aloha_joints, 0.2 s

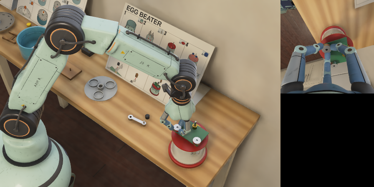R joints 54 19 96 8 59 -7, 288 -395 141, 0 -1 -100, 63 -78 1, 19, tips 0 -20 144, 13 10 145, -13 9 145. Torso joints 249. Base. Camera -356 -758 1170, 50 41 -76, 63 -78 0
[0.939, 0.330, 1.684, 0.146, 1.028, -0.116, 0.13, 0.000, -0.020, 0.144, 0.013, 0.010, 0.145, -0.013, 0.009, 0.145, 0.249, 0.000, 0.000, 0.000]

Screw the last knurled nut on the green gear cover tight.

[0.937, 0.329, 1.687, 0.147, 1.031, 0.357, 0.14, 0.000, 0.008, 0.127, -0.019, -0.013, 0.115, 0.020, -0.012, 0.115, 0.249, 0.000, 0.000, 0.000]
